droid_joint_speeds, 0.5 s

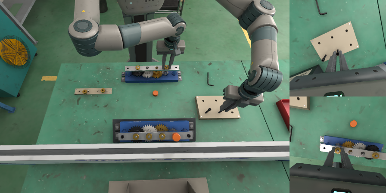R joints 89 7 -95 110 -93 85 -68, 460 77 101, 0 0 -100, -16 -99 0, 24. L joints 80 33 -79 65 -100 91 6, 754 298 87, 1 -1 -100, 42 91 0, 12. Torso joints 735. Base. Camera 933 -125 736, -44 7 -90, 18 98 -1

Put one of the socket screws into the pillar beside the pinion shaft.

[0.02, 0.00, 0.02, 0.02, 0.03, 0.02, 0.02, 0.73, 0.17, 0.03, 0.05, 0.11, 0.08, 0.20, 0.14, 1.00, 0.001, 0.000, 0.000, 0.000]
